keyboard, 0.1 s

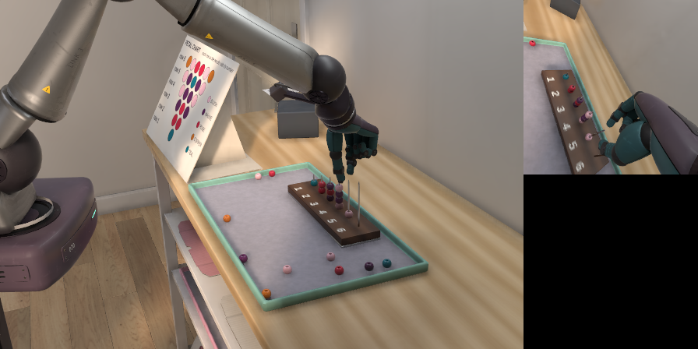R 131 472 1118, 0 100 1, 54 -1 84, 12, tips 15 28 124, 16 66 125, 6 43 71, -10 41 63, -22 40 58. Camera 598, -2 39 92, 100 5 0

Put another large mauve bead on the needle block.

> d1 f1 s21 middle 1 0 1
